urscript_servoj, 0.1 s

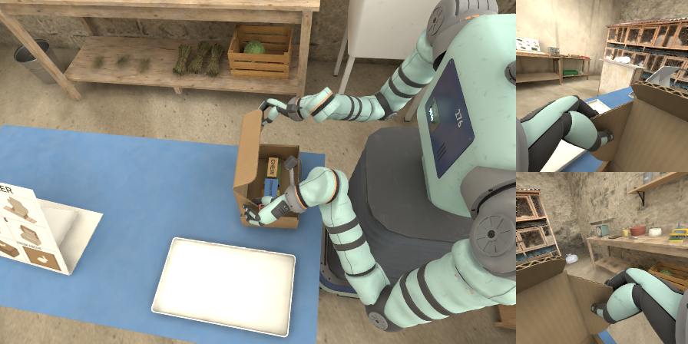R joints 11 9 -27 124 -1 -94 134, 479 -128 970, 69 42 -59, 52 -86 -1, 0, tips 12 33 103, 19 43 105, 5 45 105. L joints 18 19 -39 125 6 -116 162, 461 134 970, 74 -32 -59, -39 -92 1, 0, tips 13 -32 104, 18 -42 106, 4 -43 104. Torso joints 300. Base. Camera 357 384 1616, 13 -47 -87, -99 -14 -7
servoj([0.1951, 0.1492, -0.4672, 2.1629, -0.0163, -1.6398, 2.3337]) # right
rq_move(255) # right
set_thumb([0.012, 0.033, 0.103]) # right
set_index([0.019, 0.043, 0.105]) # right
set_middle([0.005, 0.045, 0.105]) # right
servoj([0.3168, 0.3287, -0.6800, 2.1864, 0.1131, -2.0207, 2.8348]) # left
rq_move(255) # left
set_thumb([0.013, -0.032, 0.104]) # left
set_index([0.018, -0.042, 0.106]) # left
set_middle([0.004, -0.043, 0.104]) # left
set_torso([0.300])
set_base([0.000, 0.000, 0.0000])

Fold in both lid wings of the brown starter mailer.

servoj([0.2093, 0.0882, -0.5225, 2.1291, -0.1052, -1.7208, 2.4272]) # right
set_thumb([0.015, 0.048, 0.097]) # right
set_index([0.017, 0.032, 0.100]) # right
set_middle([0.004, 0.035, 0.100]) # right
servoj([0.3023, 0.2032, -0.6802, 2.1340, 0.0115, -2.0691, 2.8356]) # left
set_thumb([0.015, -0.049, 0.097]) # left
set_index([0.016, -0.028, 0.098]) # left
set_middle([0.004, -0.038, 0.102]) # left
